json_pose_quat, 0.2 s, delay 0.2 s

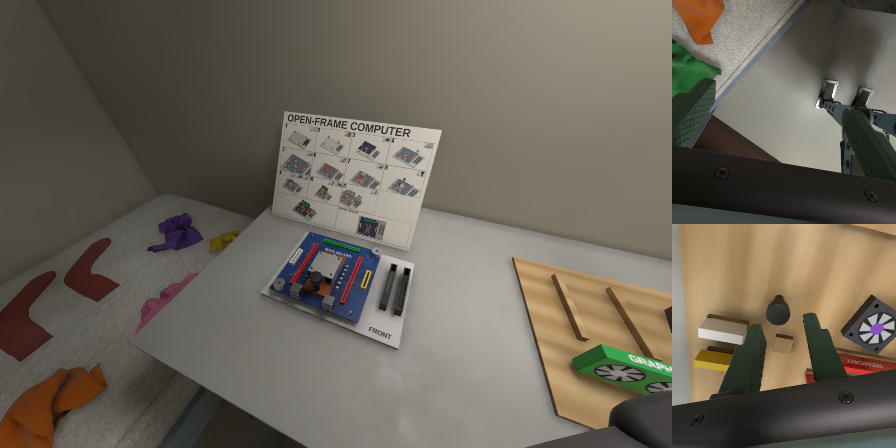R 193 -643 100, 0 1 -100, 100 -9 0, 33. L 358 460 103, -1 0 -100, 0 -100 0, 110. Base. Camera 220 -14 443, 74 -13 -66, -17 -99 0
{"right": {"position": [0.193, -0.643, 0.100], "rotation": [0.002, -0.740, -0.673, -0.002], "gripper": 0.033}, "left": {"position": [0.358, 0.460, 0.103], "rotation": [0.002, 1.000, 0.000, -0.003], "gripper": 0.110}, "base": [0.000, 0.000, 0.000]}

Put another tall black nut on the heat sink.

{"right": {"position": [0.187, -0.647, 0.082], "rotation": [0.001, -0.711, -0.703, -0.001]}, "left": {"position": [0.358, 0.460, 0.102]}}
